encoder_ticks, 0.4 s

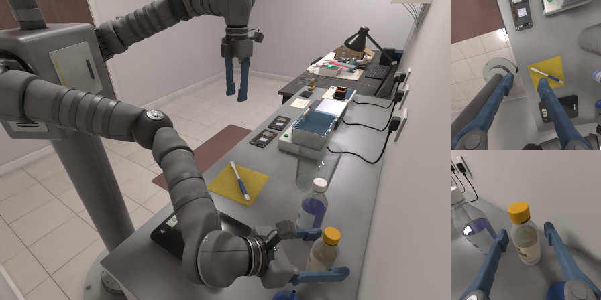R joints 72 -11 95 72 150 92 53, 783 -399 77, 89 29 -34, 31 -95 0, 74. L joints 112 13 -102 73 -104 110 -123, 585 32 258, 0 0 -100, 58 -82 0, 50. Camera 602 -687 526, -6 82 -56, 100 7 -2
2865,1919,3132,2862,3751,3092,2648,74,3318,2199,891,2874,868,3300,649,50

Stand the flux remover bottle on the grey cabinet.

2855,1900,3112,2942,3729,3174,2625,74,3318,2199,891,2874,868,3300,650,50
